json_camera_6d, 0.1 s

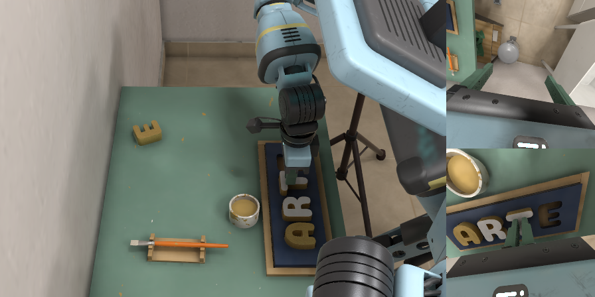R 141 59 1269, -2 68 74, -2 -74 68, 7. L 111 266 692, -2 68 73, 2 73 -68, 110. Base. Camera 1016, 2 -68 -73
{"right": {"position": [0.141, 0.059, 1.269], "rotation": [-1.000, 0.000, -0.022, -0.015, -0.737, 0.675], "gripper": 0.007}, "left": {"position": [0.111, 0.266, 0.692], "rotation": [1.000, -0.004, 0.029, 0.023, 0.734, -0.679], "gripper": 0.110}, "base": [0.000, 0.000, 0.000]}

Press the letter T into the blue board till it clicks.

{"right": {"position": [0.141, 0.063, 1.274], "rotation": [-1.000, 0.001, -0.021, -0.015, -0.737, 0.675], "gripper": 0.009}, "left": {"position": [0.111, 0.266, 0.692], "rotation": [1.000, -0.004, 0.029, 0.023, 0.734, -0.679], "gripper": 0.110}, "base": [0.000, 0.000, 0.000]}
